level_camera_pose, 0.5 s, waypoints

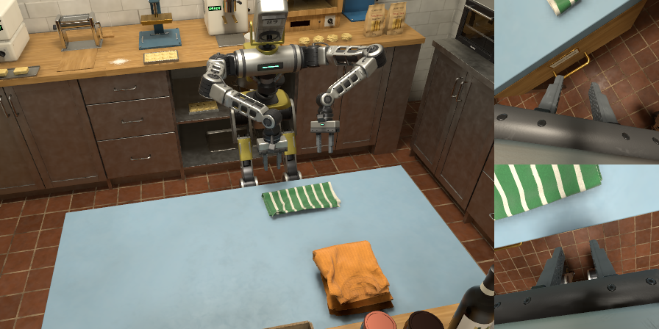R 73 1039 1306, 1 99 -10, -98 0 -18, 40. L 300 1057 1431, 0 85 -53, -82 30 49, 40. Base. Camera 1932, -2 62 79, 100 2 0
R518760576501599490402500482040 L575764608500585447418530549040 B500500500

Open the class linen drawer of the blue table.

R518760577 L583777611487572432456557569040
